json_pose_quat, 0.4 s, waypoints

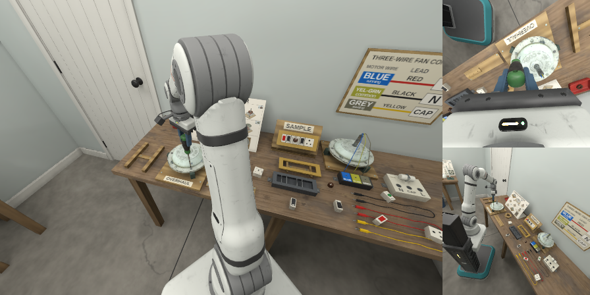R 535 -93 229, 1 0 -100, 97 25 1, 31. Base. Head -35 43. Camera -8 103 706, 60 -42 -68, -57 -82 0
{"arm": {"position": [0.535, -0.093, 0.229], "rotation": [0.003, 0.611, 0.791, 0.003], "gripper": 0.031}, "base": [0.000, 0.000, 0.000], "head": [-0.607, 0.744]}

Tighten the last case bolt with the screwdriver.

{"arm": {"position": [0.534, -0.092, 0.224], "rotation": [0.003, 0.613, 0.790, 0.003], "gripper": 0.022}}
